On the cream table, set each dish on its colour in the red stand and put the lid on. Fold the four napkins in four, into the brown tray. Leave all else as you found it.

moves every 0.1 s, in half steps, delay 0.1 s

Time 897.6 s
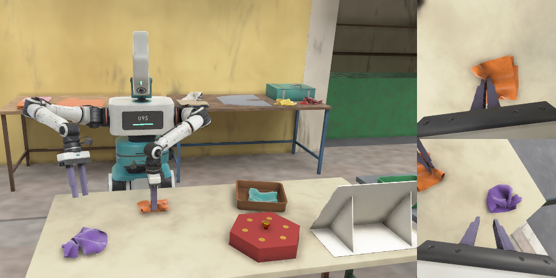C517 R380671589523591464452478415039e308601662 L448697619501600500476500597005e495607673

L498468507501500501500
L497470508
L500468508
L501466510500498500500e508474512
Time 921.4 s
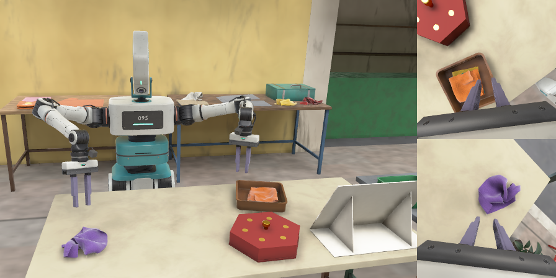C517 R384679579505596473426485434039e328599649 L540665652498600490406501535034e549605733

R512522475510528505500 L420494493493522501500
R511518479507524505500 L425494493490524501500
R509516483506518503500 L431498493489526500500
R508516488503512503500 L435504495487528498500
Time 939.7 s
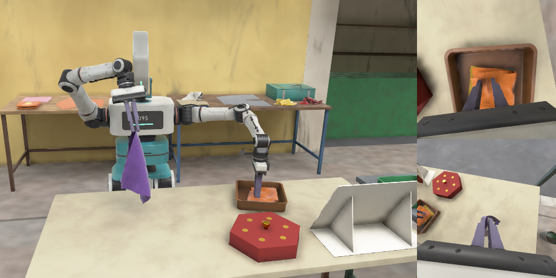C517 R433607606525589462407512466009e351569663 L564693650500600499498501600026e548613723

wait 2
L500500500500500500494
hold
L500500500500500500493
hold
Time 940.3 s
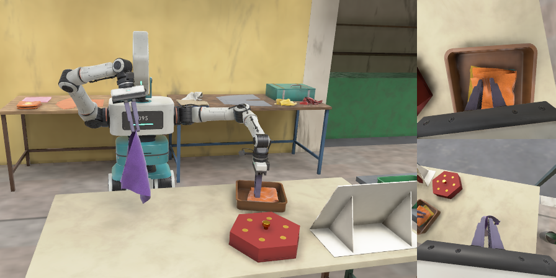C517 R433607606525589462407512466009e351569663 L564694650500600499498501600013e548613723

hold
hold
L500500500500500500493
L500500500500500500493
L500500500500500500495
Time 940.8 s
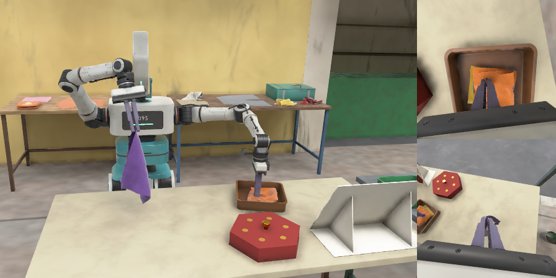C517 R433607606525589462407512466009e351569663 L564694650500600499498501600003e548613723

hold
hold
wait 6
L497500500
hold
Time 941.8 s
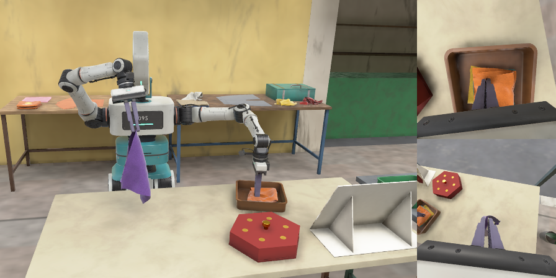C517 R433607606525589462407512466009e351569663 L564694650500600499498501600002e548613723

L494498500501502499500
L489498500
L486498499500504500500
L487498501
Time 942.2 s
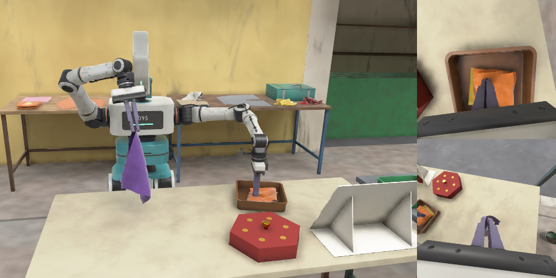C517 R433607606525589462407512466009e351569663 L562693650500600500500500600002e548612723

L490498501500502500500
L490498501500502500500
L492498500500502500500
L494498500501502501510
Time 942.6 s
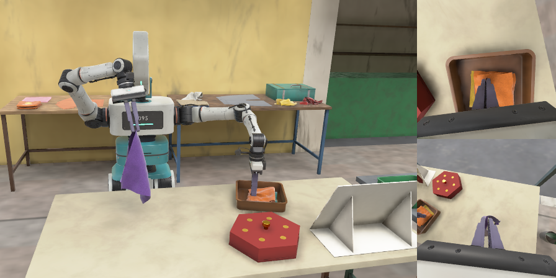C517 R433607606525589462407512466009e351569663 L560693650501600500501500600002e548612724

L497498500501502501505
L497500500500500500509
hold
L500498500
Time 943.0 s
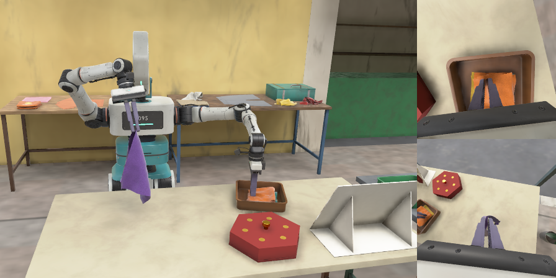C517 R433607606525589462407512466009e351569663 L559692650500600500501500600012e548612724

hold
L500498500500500500505
L500498500
L500496500500500500503
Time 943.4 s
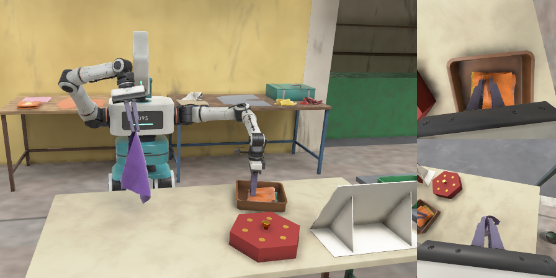C517 R433607606525589462407512466009e351569663 L559692650500600500501500600017e548612724

L500486500
L499474501500498500500
L496462501500494500500
L493454501500494500500
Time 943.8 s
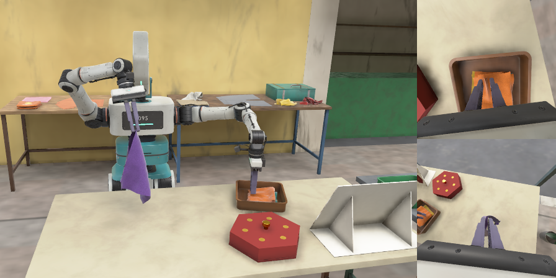C517 R433607606525589462407512466009e351569663 L559687650500600500499500600020e548611725

L494452503500494500500e497478503
L494456503500494500500
L496466501
L497480500503498500500
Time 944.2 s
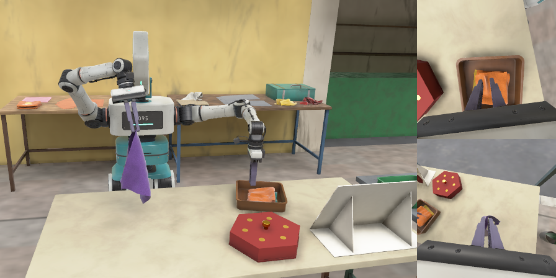C517 R433607606525589462407512466009e351569663 L557677651500600500496500600020e548607726

L499490499
L500496500500498500500
L500500500
R500500500
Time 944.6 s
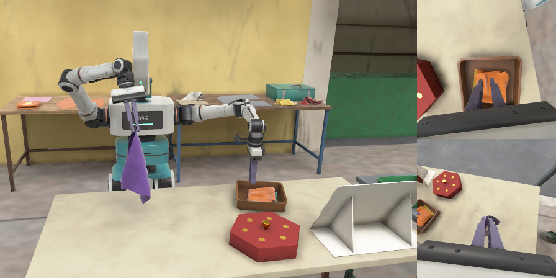C517 R433607606525589462407512466009e351569663 L557676651500600500494500600020e548607725

hold
hold
R501500499501504499500 L490498498499498501500
R503500497501506499500 L479494495494494503503
R503500497502512496500 L464490490490490504500
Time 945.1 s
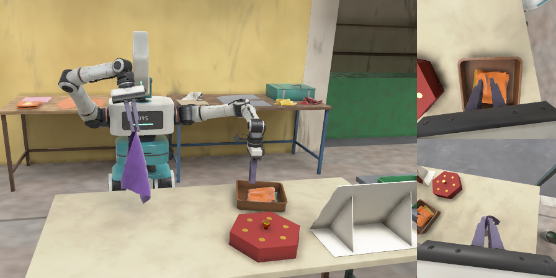C517 R433607606525589462406513468009e352569663 L556676650500600499493501600020e548607726

R503498497502518493500e504492507 L450486487488484505505
R504498496503520492500 L440484485486482505500
R506498495506520492500 L436482483484480506500
R505500493506520492500 L437482482484480506500
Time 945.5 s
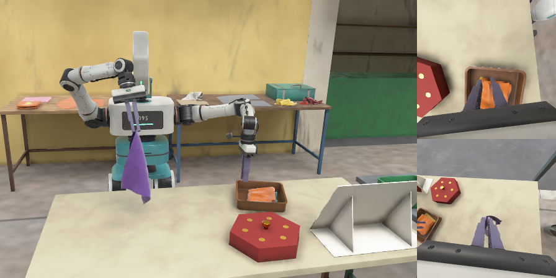C517 R434607605524589461404518481009e353568664 L544673647497599489481510598025e549607730

R505500493503520492500 L437484482486480508505e501494513
R506500495503522492500 L436482483484480509500e501494513
R506498495503522492500 L436482483483480508500e501494513
R506498495503520492500 L436482483484480506500e501498507
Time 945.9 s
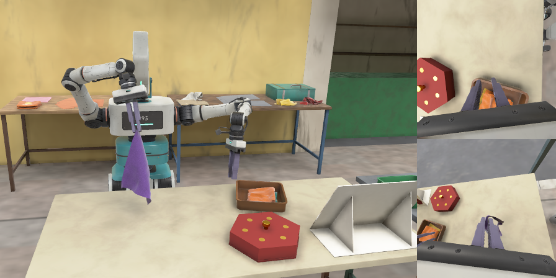C517 R435607604524589460403525498009e355567664 L530669644495597476465520592030e549606733

R505498493503520492500 L436482483486480508504e500496503
R505498493503522492500 L437482482486480508500
R506498495505522493500 L437482482483480508500
R504500496506520492500 L437480482483480508500
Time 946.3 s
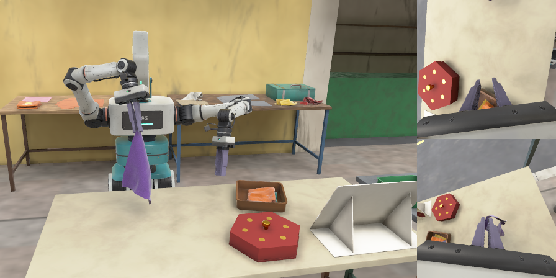C517 R436607603523588459406531514009e358567664 L516665640495593464451529582034e549605733

R504500496505520490500 L437480482484480506505
R506500495503522492500 L437482482486480508500
R506498495503522492500 L438482484484480509500e489478483
R506498495503520492500 L441486486483482511500
